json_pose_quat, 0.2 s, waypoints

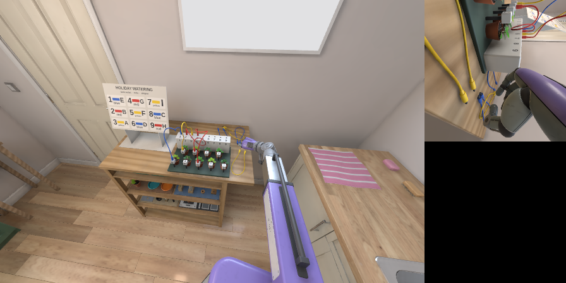R 799 200 979, 76 6 -65, -3 100 6, 6, tips 17 30 104, 18 66 105, 6 36 87, -8 31 78, -19 32 70. Base. Head 18 43. Camera 35 198 1686, 70 23 -68, 31 -95 0
{"arm": {"position": [0.799, 0.200, 0.979], "rotation": [0.419, -0.001, 0.907, 0.031], "gripper": 0.006, "thumb": [0.017, 0.030, 0.104], "index": [0.018, 0.066, 0.105], "middle": [0.006, 0.036, 0.087], "ring": [-0.008, 0.031, 0.078], "little": [-0.019, 0.032, 0.070]}, "base": [0.000, 0.000, 0.000], "head": [0.320, 0.744]}

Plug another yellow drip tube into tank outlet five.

{"arm": {"position": [0.803, 0.198, 0.955], "rotation": [0.433, -0.008, 0.901, 0.025], "thumb": [0.018, 0.029, 0.104], "middle": [0.006, 0.036, 0.086], "ring": [-0.008, 0.031, 0.077], "little": [-0.018, 0.033, 0.070]}}
